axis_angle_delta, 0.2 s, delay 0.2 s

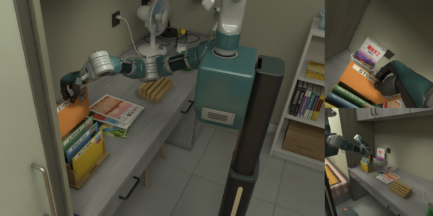R 577 66 1094, 15 -2 -99, 98 -13 15, 0, tips 15 40 124, 24 54 125, 6 54 125, -10 41 57, -22 41 52. Base. Camera -4 965 1808, 20 -79 -58, -96 -28 6

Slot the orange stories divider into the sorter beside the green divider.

position: 0.4 -0.3 -3.3; rotation: 0.15 0.05 0.99 0.8; gripper: 0.0; thumb: 0.1 0.8 -0.3; index: -0.1 -0.3 -0.1; middle: 0.0 -0.2 -0.1; ring: 0.0 0.0 0.0; little: 0.0 0.0 0.0
base: 0.0 0.0 0.0
